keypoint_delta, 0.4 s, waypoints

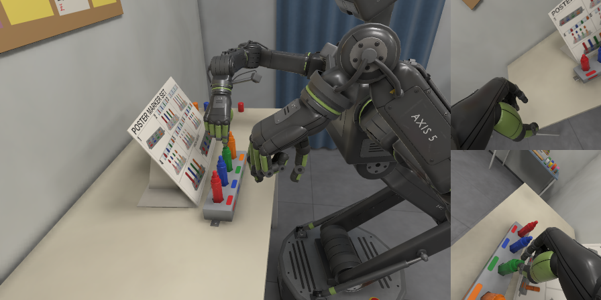R -38 450 767, -3 100 -1, -18 -2 -98, 0, tips 15 36 124, 16 56 125, 6 44 73, -10 40 65, -21 39 59. L 59 298 386, 0 100 0, 100 0 -9, 27, tips 15 -17 125, 15 -75 125, 6 -44 74, -10 -41 66, -21 -39 59. Base. Camera 599, -4 53 85, 100 8 0

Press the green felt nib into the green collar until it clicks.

R500505500501500504499500495t501511497i502489496m500500496r500500495l501501496 L500500500500500500500500500t500500500i500499500m500500500r500500500l500500500 B500500500
